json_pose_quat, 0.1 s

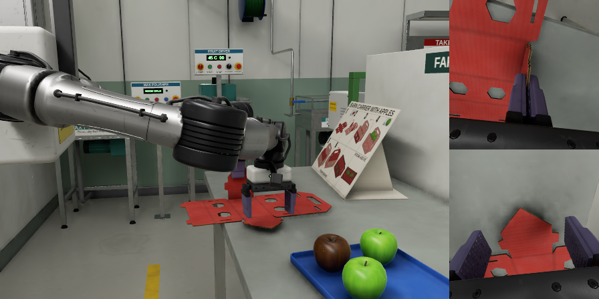R 547 -160 903, -1 -2 -100, -100 0 1, 94. L 539 89 932, 0 -1 -100, 1 100 -1, 2. Base. Camera 247 -994 1209, 22 96 -18, 97 -23 -2
{"right": {"position": [0.547, -0.160, 0.903], "rotation": [0.010, 0.705, -0.709, 0.004], "gripper": 0.094}, "left": {"position": [0.539, 0.089, 0.932], "rotation": [0.001, 0.003, 1.000, -0.003], "gripper": 0.002}, "base": [0.000, 0.000, 0.000]}

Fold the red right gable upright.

{"right": {"position": [0.547, -0.152, 0.877], "rotation": [0.014, 0.705, -0.709, 0.008]}, "left": {"position": [0.539, 0.090, 0.931], "rotation": [0.000, 0.002, 1.000, -0.004], "gripper": 0.000}}
